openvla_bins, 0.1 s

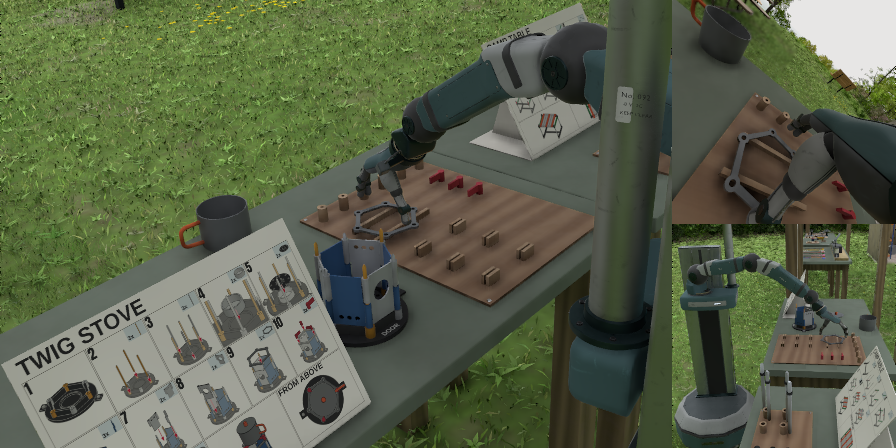R 89 -32 1469, 8 86 51, -54 -40 75, 96, tips 15 -21 118, 21 115 119, 4 115 120. Base. Camera 737, -10 -87 -49

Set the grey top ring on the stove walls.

128 132 131 128 128 128 255 128 128 128 128 128 128 128 128 128 128 128 128
